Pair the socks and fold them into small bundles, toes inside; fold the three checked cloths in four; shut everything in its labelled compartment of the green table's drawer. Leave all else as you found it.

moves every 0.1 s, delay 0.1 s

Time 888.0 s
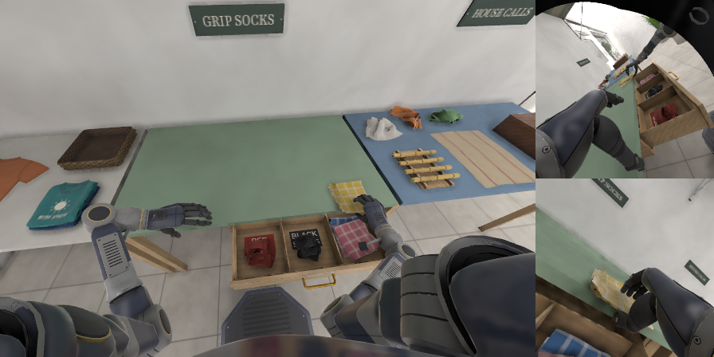C552 R595670344492574567492433574039t515520624i521573625m504574625r488574621l472576609e545634248 L437644310541591510412542479096t515518620i521392623m504388622r488387618l472390598e430632243

R500500496t500503500i500496500m500496500r500495500l500495500
Rt500503500i500496500m500496500r500495500l500495500
R500499497t500503500i500496500m500496500r500495500l500495500
R500499497t500503500i500496500m500496500r500495500l500495500
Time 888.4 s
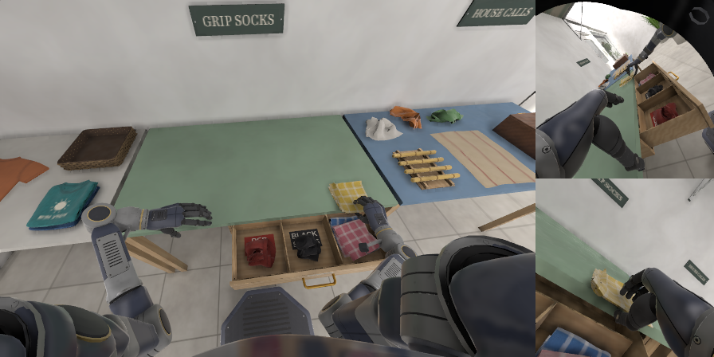C552 R595670343492574567492433574029t515524624i521568625m504568625r488567621l472569609e544634248 L437644310541591510412542479096t515518620i521392623m504388622r488387618l472390598e430632243

R500499497t500504500i500496500m500496500r500495500l500495500
R500499497i500496500m500496500r500495500l500494500
R501500497t500504500i500495500m500496500r500495500l500494500
R501500497t500504500i500495500m500496500r500495500l500494500
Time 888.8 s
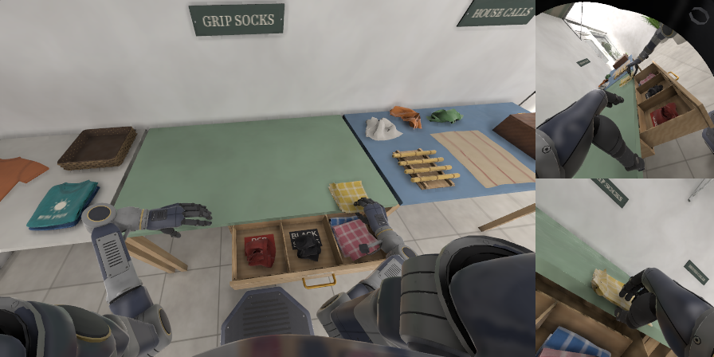C552 R595670342492574567492433574020t515528624i521563625m504563625r488561622l472563609e543634249 L437644310541591510412542479096t515518620i521392623m504388622r488387618l472390598e430632243

Rt499504500i500495500m500496500r500495500l500494500
R500499497t499504500i500495500m500496500r500495500l501494500
Rt500504500i500495500m500496500r500495500l501494500
R500500498t500505500i500495500m500495500r500495500l500494500
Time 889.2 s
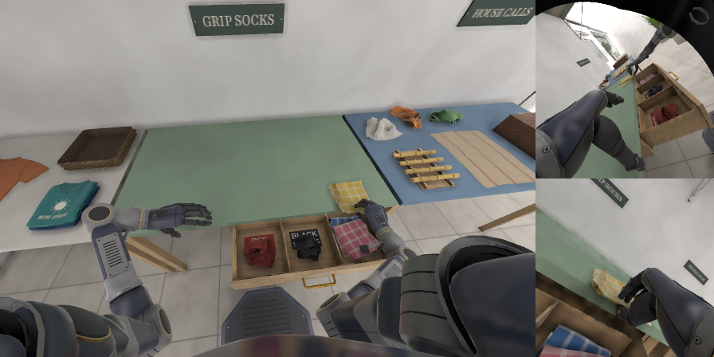C552 R595670341492574567492433574010t515532624i521557626m504558625r488555622l472555610e542634249 L437644310541591510412542479096t515518620i521392623m504388622r488387618l472390598e430632243

Rt500505500i500494500m500495500r500495500
Rt500506500i500493499m500495500r500495500
Rt500507500i500491498m500495500
Rt500504499i500495499m500494500
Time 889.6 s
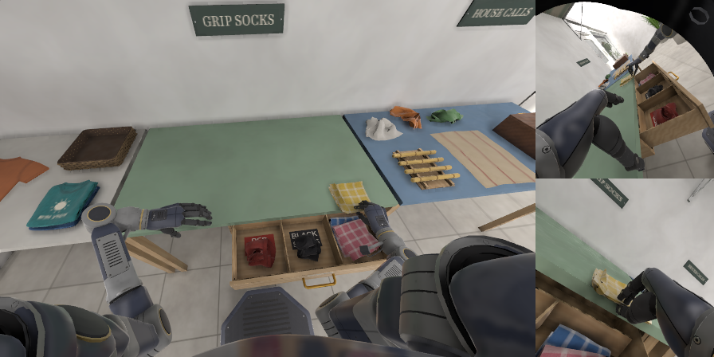C552 R595670341492574567492433574005t515534625i521554627m504553626r488549622l472549610e542634249 L437644310541591510412542479096t515518620i521392623m504388622r488387618l472390598e430632243

Rt500507498i499495498m500496499
R500500499t501519494i498489496m500496497
Rt503531488i498484493m501493495
Rt505541481i498479490m501490494
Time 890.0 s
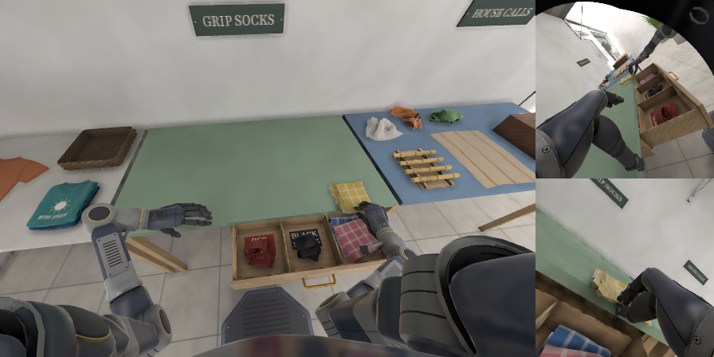C552 R595670341492574567492433574003t515533626i521551626m504551626r488547622l472549610e542634249 L437644310541591510412542479096t515518620i521392623m504388622r488387618l472390598e430632243

hold
Rt505538482
hold
R500501498
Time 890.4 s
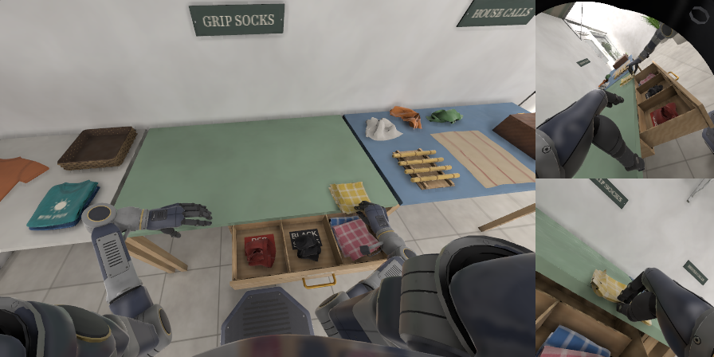C552 R595670341492574567492433573000t515537625i521552626m504552626r488547622l472549610e542634250 L438644310541591510412542479096t515518620i521392623m504388622r488387618l472390598e430632243

R501501496498500500500
R501501493497500500500
R501502490496500499500
R502502488495500499500
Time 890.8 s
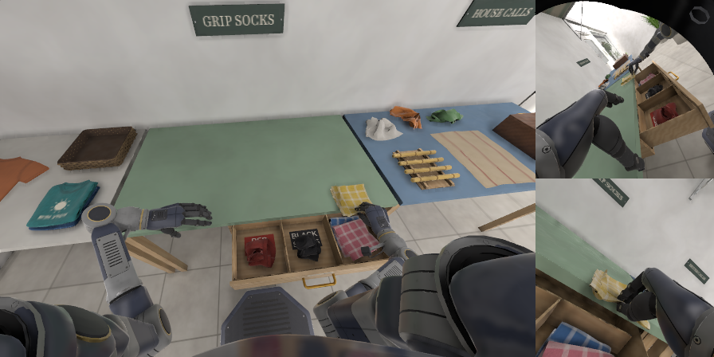C552 R596670339492576565492435575000t515537625i521552626m504552626r488547622l472549610e541634250 L437644310541591510412542479096t515518620i521392623m504388622r488387618l472390598e430632243

R502501487494500499500
R502501487494500499500
R501501488493500500500
R502502489492500500500
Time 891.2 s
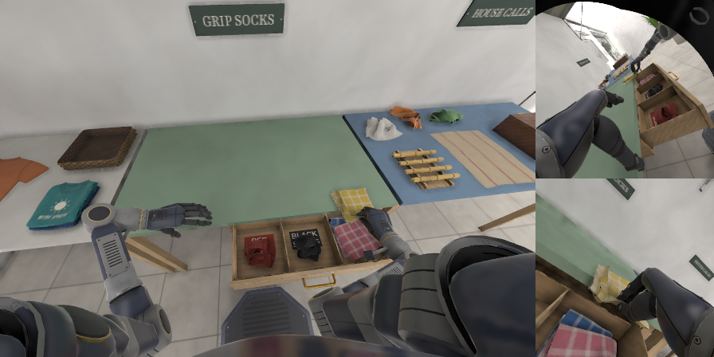C552 R596671333494581558491442581000t515537625i521552626m504552626r488547622l472549610e537633252 L437644310541591510412542479096t515518620i521392623m504388622r488387618l472390598e430632243

R502503489492500499500
R502505489493500499500e497500506
R502505489493500499500e498500506
R502505490492500499500e499500503
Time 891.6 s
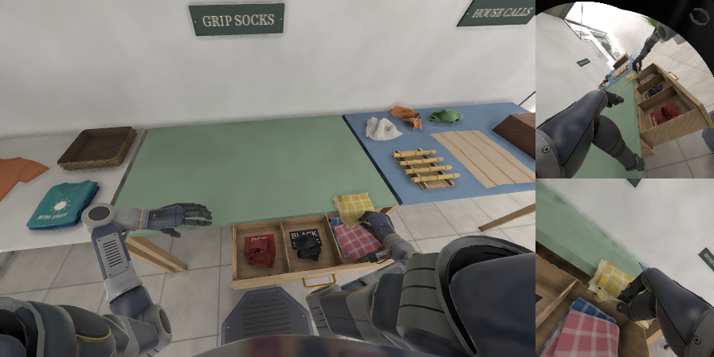C552 R597673328494588548490452587000t515537625i521552626m504552626r488547622l472549610e536633254 L437644310541591510412542478096t515518620i521392623m504388622r488387618l472390598e430632243

R502505490492500499500e500500501
R502505490492500499500
R501505491492500499500
R501505492493500499500
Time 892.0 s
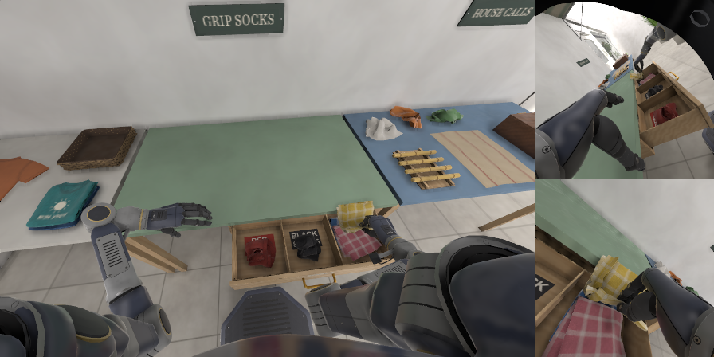C552 R598676324496593537490463592000t515537625i521552626m504552626r488547622l472549610e536633255 L437644310541591510412542479096t515518620i521392623m504388622r488387618l472390598e430632243

R501505492493500499500
R502505492493500499500
R501504494494500500500
R501503496496500500500
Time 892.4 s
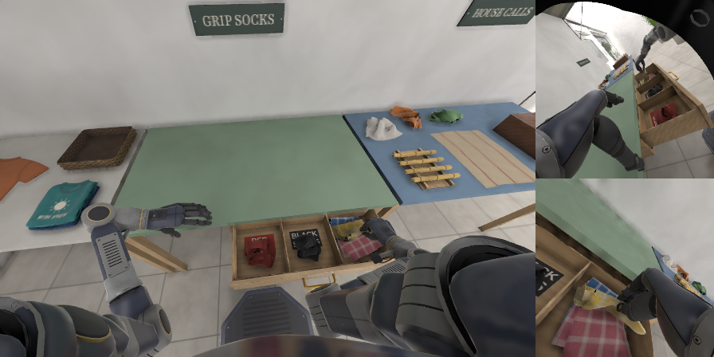C552 R598678320497596527489473596000t515538625i521552626m504552626r488547622l472549610e536633255 L437644310541591510412542479096t515518620i521392623m504388622r488387618l472390598e430632243

hold
hold
hold
R500500497498500500500
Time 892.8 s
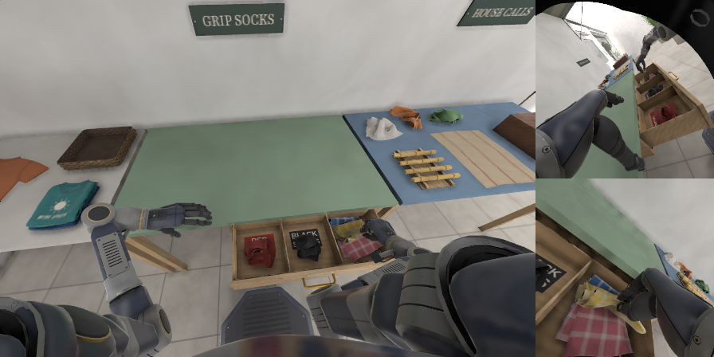C552 R599679320497597524489476596000t515538625i521552626m504552626r488547622l472549610e536633254 L437644310541591510412542479096t515518620i521392623m504388622r488387618l472390598e430632243

R501502495496499499500
R502504493494499499500
R502505491493499499500
R502506490492499499500
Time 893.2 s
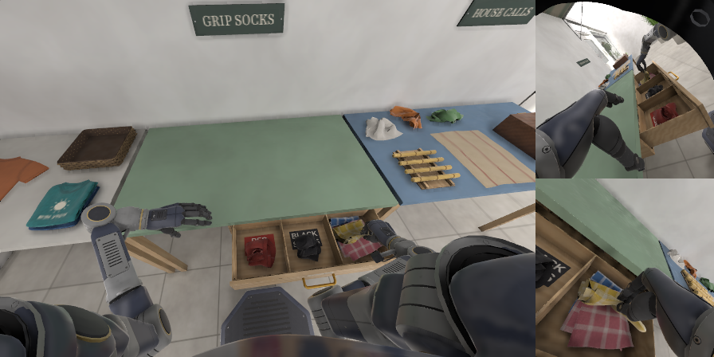C552 R599680317498598517488482598000t515538625i521552626m504552626r488547622l472549610e537633253 L437644310541591510412542479096t515518620i521392623m504388622r488387618l472390598e430632243

R501506491492500499500
R501507492492500499500
R502508493492499499500
R502509492493499499500
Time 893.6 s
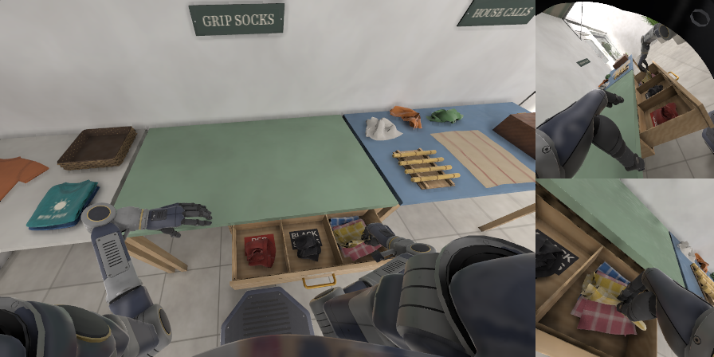C552 R600683313499600505487495599000t515538625i521552626m504552626r488547622l472549610e539633252 L437644310541591510412542479096t515518620i521392623m504388622r488387618l472390598e430632243

R502510492493499499500
R501510493493499499500
R502510494493499499500
R502510494494499499500
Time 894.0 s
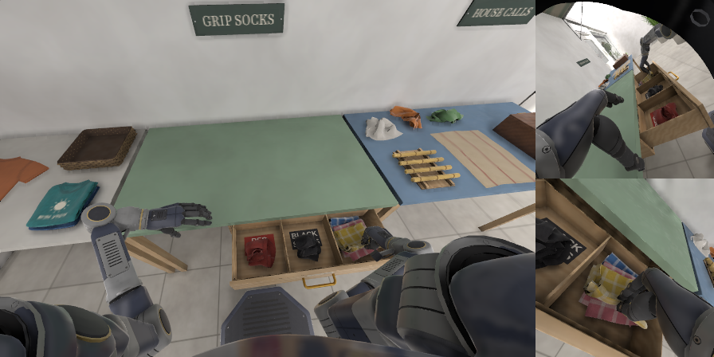C552 R600688310500600494486506599000t515538625i521552626m504552626r488547622l472549610e541634250 L437644310541591510412542479096t515518620i521392623m504388622r488387618l472390598e430632243

R501511494496499499500
R500511495497500499500
R501510495497499499500
R501508496497499500500
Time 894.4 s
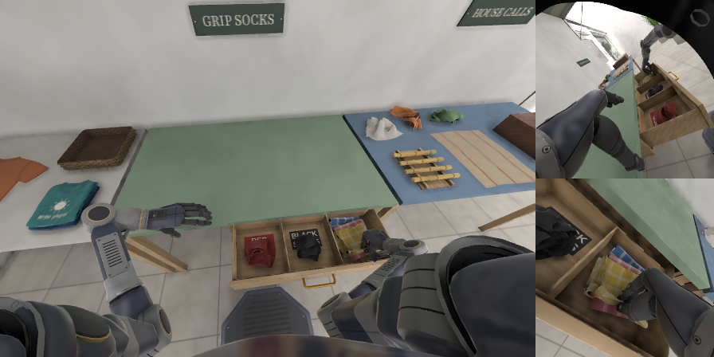C552 R601693308502599488485512598000t515538625i521552626m504552626r488547622l472549610e543634249 L437644310541591510412542479096t515518620i521392623m504388622r488387618l472390598e430632243

R500506497498500500500
R500503498499500500500
hold
hold
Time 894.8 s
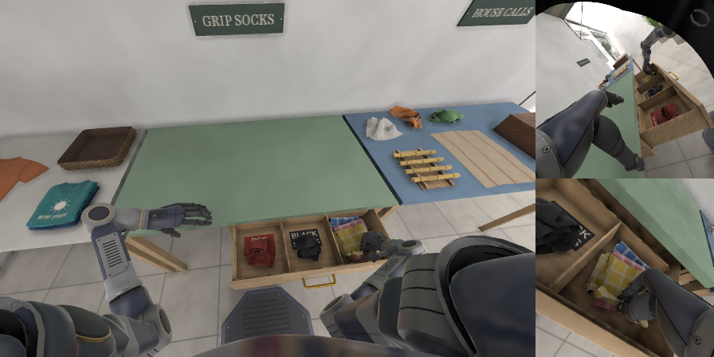C552 R601695306502599485484515598000t515538625i521552626m504552626r488547622l472549610e544634248 L437644310541591510412542479096t515518620i521392623m504388622r488387618l472390598e430632243

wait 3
R500501499
R500503498
R500504498501499500500
R501504497
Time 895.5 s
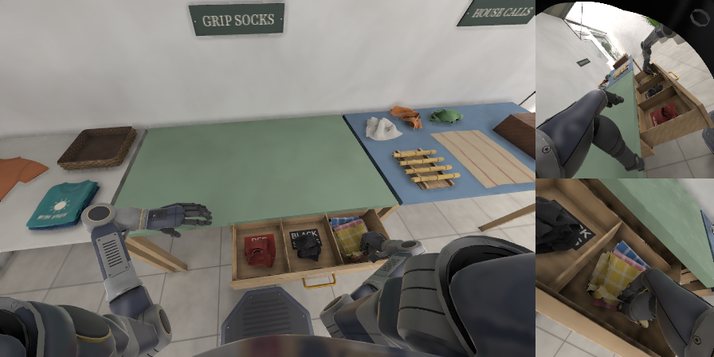C552 R601696306502599485484515598000t515538625i521552626m504552626r488547622l472549610e544634248 L437644310541591510412542479096t515518620i521392623m504388622r488387618l472390598e430632243

R501505497
R501505497
R500504497501499500500
R500503498
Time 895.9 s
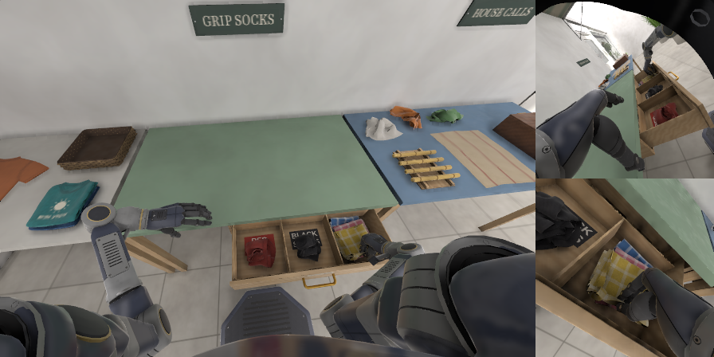C552 R602698305502599486483514597000t515538625i521552626m504552626r488547622l472549610e544634248 L437644310541591510412542479096t515518620i521392623m504388622r488387618l472390598e430632243

R500501499
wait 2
Rt504534483i498480491m501490495
R500499500t503523490i499488495m500496497r500505500l499505500
R500499501499500500500t501505497i500502499m500505499r500509500l499513501
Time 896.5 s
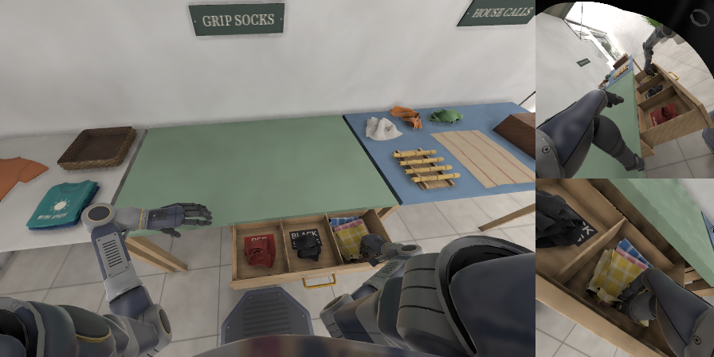C552 R602699305502599487482513597000t515538625i521552626m505552626r488547622l472549610e544634248 L437644310541591510412542479096t515518620i521392623m504388622r488387618l472390598e430632243

R500499501t500494499i500508499m499510499r500512500l500513500
R500499501t500493500i499512500m500509500r500508500
Rt500492500i499510499m500507500r500508500l501505499
R500499501499500500500t500497500i500504499m500502500
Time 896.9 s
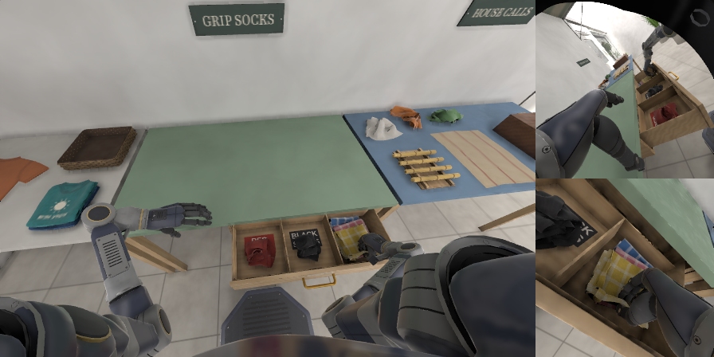C552 R602699306502599486482514597014t515532624i521562626m504562625r488559622l472562610e545634247 L437644310541591510412542479096t515518620i521392623m504388622r488387618l472390598e430632243

Ri500499500r500503500
hold
hold
hold
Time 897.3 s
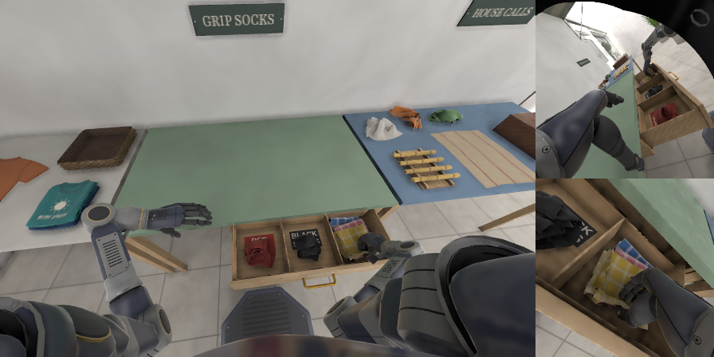C552 R602699306502599485482515597017t515531624i521563626m504563625r488563622l472565609e546634247 L437644310541591510412542479096t515518620i521392623m504388622r488387618l472390598e430632243

R499498500
R499497500
R500495499
R501493499
R500491499
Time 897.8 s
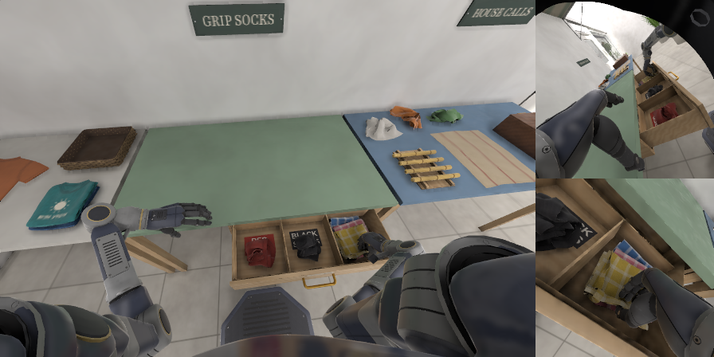C552 R601697306502599485482515597017t515531624i521562626m504563625r488563622l472565609e546634247 L437644310541591510412542479096t515518620i521392623m504388622r488387618l472390598e430632243

R500490499
R500488499
R500487499
R500486500502500500500
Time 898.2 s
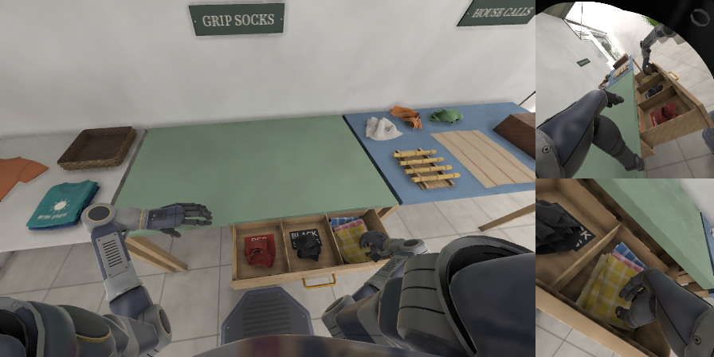C552 R601693306502599485482515597017t515531624i521562626m504563625r488563622l472565609e545634247 L437644310541591510412542479096t515518620i521392623m504388622r488387618l472390598e430632243

R499485500504501500500
R499483502505501501500
R499482503504501501500
R499484502503501501500
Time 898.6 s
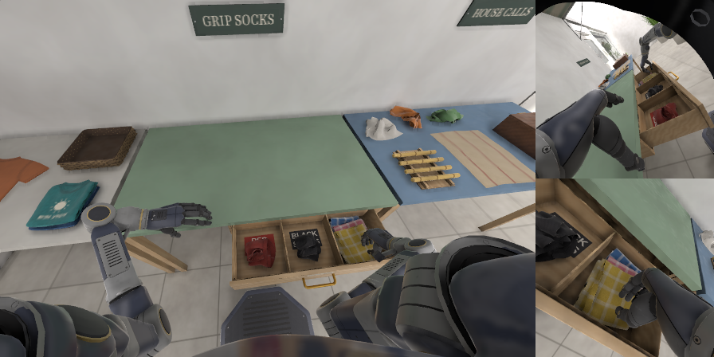C552 R601686307502599490483510598017t515531624i521562626m504563625r488563622l472565609e543634249 L437644310541591510412542479096t515518620i521392623m504388622r488387618l472390598e430632243

R499488502503500501500
R499493501
hold
R500500499
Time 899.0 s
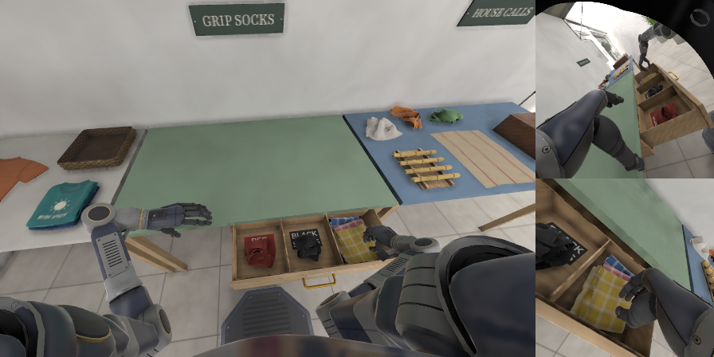C552 R601681308501600494483507598017t515531624i521562626m504563625r488563622l472565609e542634250 L437644310541591510412542479096t515518620i521392623m504388622r488387618l472390598e430632243

hold
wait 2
R499495500503501500500t500504501i500494500m500496501r500495500l500495500
R498489501506501501500e492499504
R497485502509502501500t500505500i500494500m500495500r500495500l500495500e491498505
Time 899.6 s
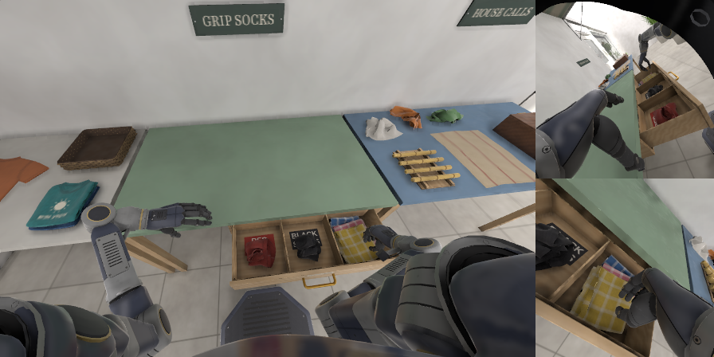C552 R600681309501600495484505599015t515531624i521561626m504562625r488562622l472564609e541634251 L437644310541591510412542479096t515518620i521392623m504388622r488387618l472390598e430632243

R496483502511502502500t500506500i500493500m500494500r500494500l500495500e488498509
R496484503512502502500t500506500i500494500m500494500r500495500l500495500e487497512
R497486504513502502500t500505500i500495499m500495500r500494500l501495500e488497515
R496488504513501502500t500504498i500496498m500498499l501496500e489496516
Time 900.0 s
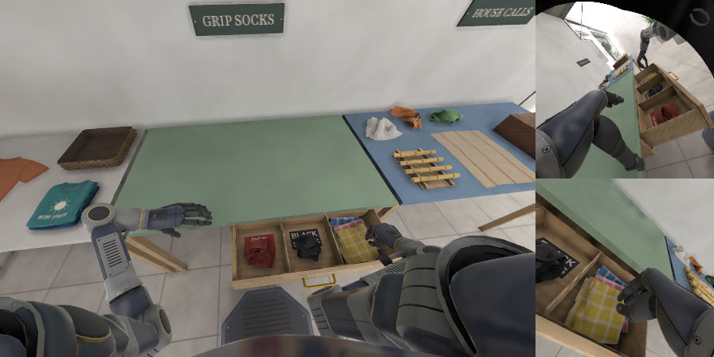C552 R599674311499599511487489599001t515538625i521553626m504555626r488554622l472556609e536633255 L437644310541591510412542479096t515518620i521392623m504388622r488387618l472390598e430632243

R496489504513500502500t501514495i499492497m500496498e491496514
R496491504512500502500t503524489i499487494m500494496l500499500e492497511
R496494504512501501500t502516494i499490496m500496498e493498509
R497496504510501501500t501505498i499495498m500499500e495498506
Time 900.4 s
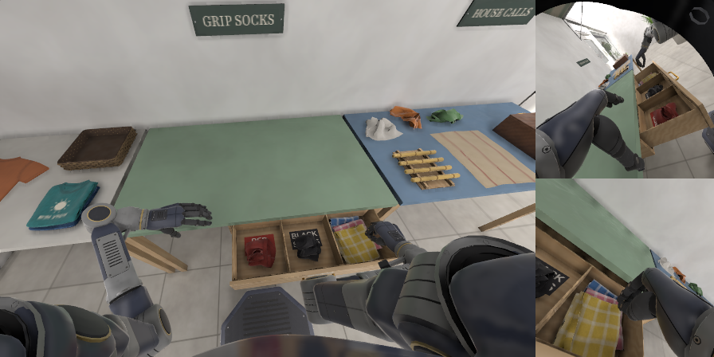C552 R597669314496595530489470595000t514544623i521551626m504551624r488551622l473553609e532631261 L437644310541591510412542479096t515518620i521392623m504388622r488387618l472390598e430632243

R497498503507500501500t501500500i499498499m500501501
R499499501504500501500i500497499
Rt501501499
Ri500497499
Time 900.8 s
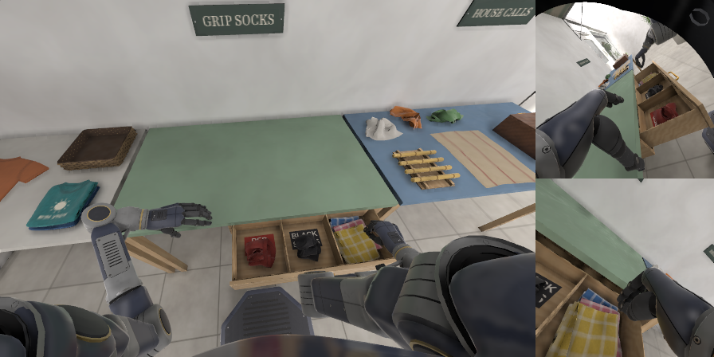C552 R596668316495591541490459591000t514542624i521552626m504551625r488551622l473553609e530630263 L437644310541591510412542479096t515518620i521392623m504388622r488387618l472390598e430632243

hold
hold
B494504500
B483511500
B471519500
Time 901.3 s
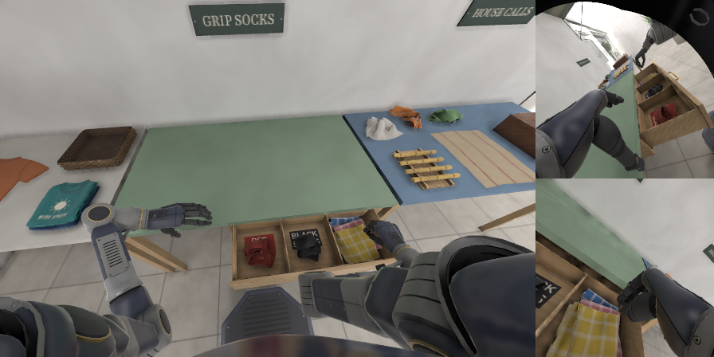C552 R596668315495591541490459591000t514542623i521551625m504551625r488551622l473553609e530630262 L437644310541591510412542478096t515518620i521392623m504388622r488387618l472390598e430632242

B462526500
B455531500
B452533500
B451533500
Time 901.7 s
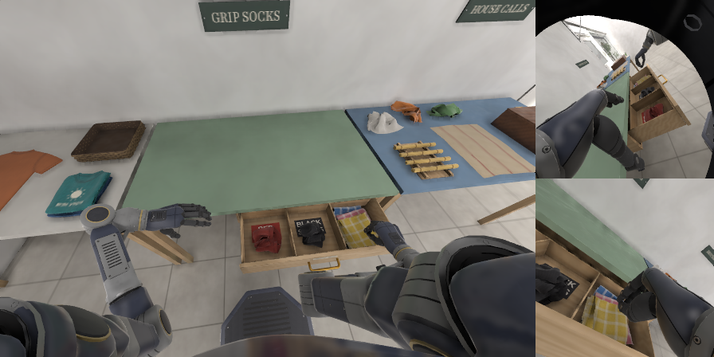C552 R596667315495591541490459591000t514542623i521551625m504551625r488551622l473553609e530630263 L437644310541591510412542479096t515518620i521392623m504388622r488387618l472390598e430632242

B454531500
B459527500
B467522500
B478515500
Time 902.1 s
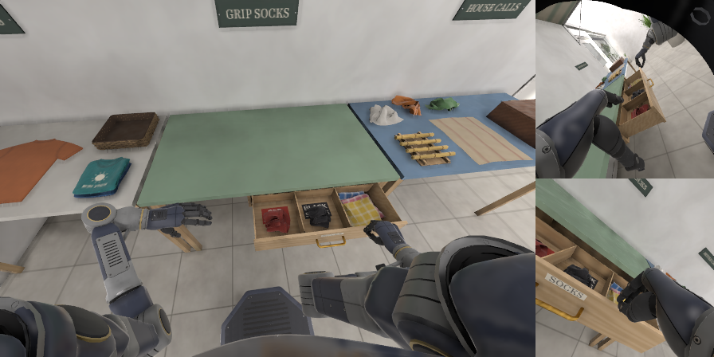C552 R596667316495591541490459591000t514542623i521551625m504551625r488551622l473553609e531631264 L438644311541591510412542479096t515518620i521392623m504388622r488387618l472390598e431632244

B490508500
hold
hold
hold
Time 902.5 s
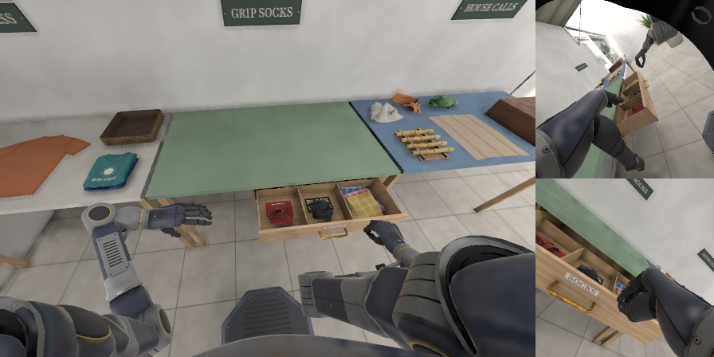C552 R596667316495591541490459590000t514542623i521551625m504551625r488551622l473553609e531631264 L438644311541591510412542479096t515518620i521392623m504388622r488387618l472390598e431633244

Rt501503500
hold
Rt501504500i499497499
hold
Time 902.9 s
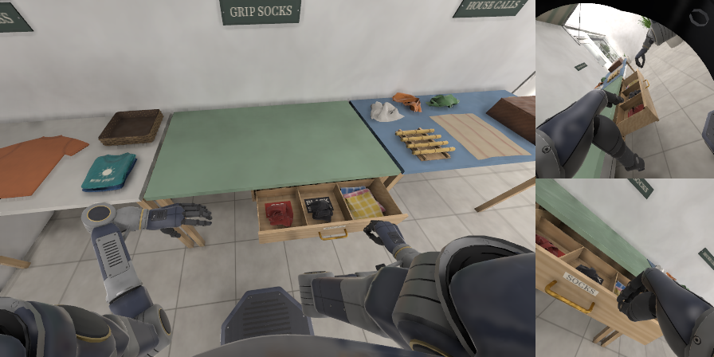C552 R596668316495591541490459591000t514542624i521551625m504551625r488551622l473553609e530630263 L437644310541591510412542479096t515518620i521392623m504388622r488387618l472390598e430632243

hold
Rt501503499i500497499
hold
R497502499502500500500t501502499
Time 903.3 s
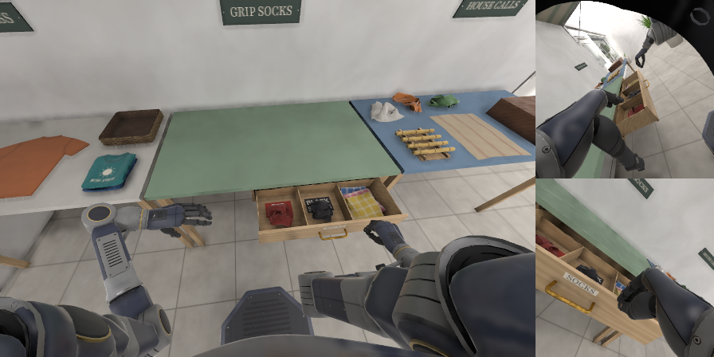C552 R596668316495591541490459591000t514542624i521552626m504552625r488551622l473553609e530630263 L437644310541591510412542478096t515518620i521392623m504388622r488387618l472390598e430632243

R492506500504500500500
R486510501506500501500
R483513502508500501500
R482515502509500501500
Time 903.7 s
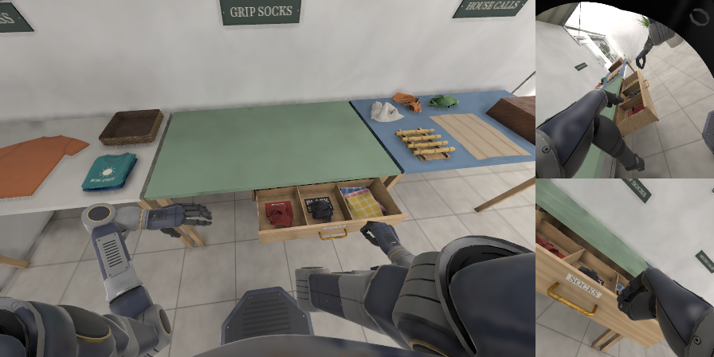C552 R593670316495589546490454588000t514542624i521552626m504552625r488551622l473553609e527629266 L437644310541591510412542479096t515518620i521392623m504388622r488387618l472390598e430632243

R482515502509500501500
R482516503509500501500
R483516503509499501500
R484517503508499501500
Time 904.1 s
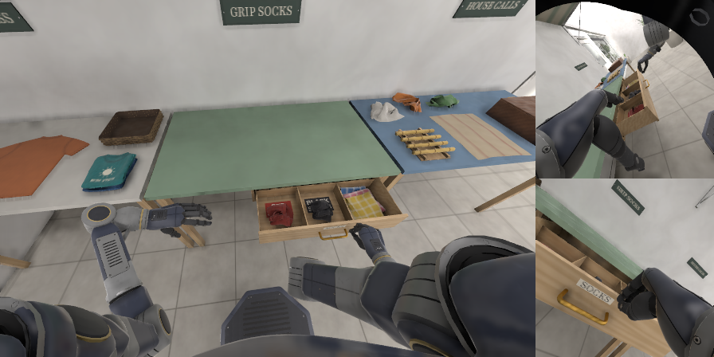C552 R584677318494581558491442581000t514542624i521552626m504552625r488551622l473553609e523626271 L437644310541591510412542479096t515518620i521392623m504388622r488387618l472390598e430632243

R485517502506500501500
R487515503506500501500t501503499i500496499
R490512504506500501500e504501503
R493508504505500501500
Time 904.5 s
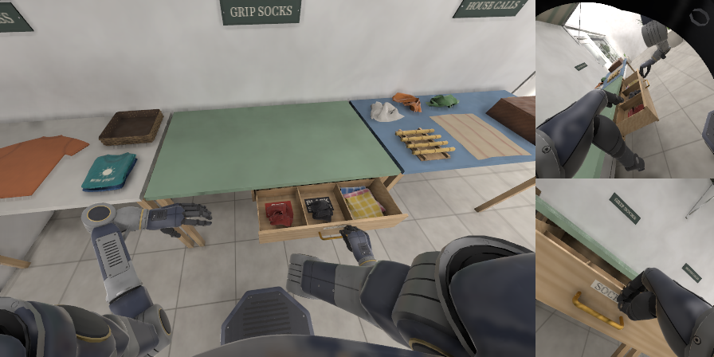C552 R578684320493574566491433574000t514542624i521552626m504552625r488551622l473553609e523626271 L438644310541591510412542479096t515518620i521392623m504388622r488387618l472390598e430632243

R496505505
R498503505
R499501504501500500500
hold
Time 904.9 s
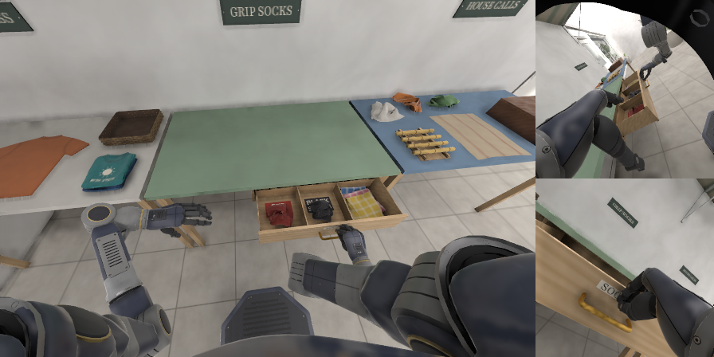C552 R576686323492571570492430571000t514542624i522551626m504552625r488551622l473553609e524626272 L438644310541591510412542479096t515518620i521392623m504388622r488387618l472390598e430632243

hold
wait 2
R500500500i499497499
R500500502
R500500503
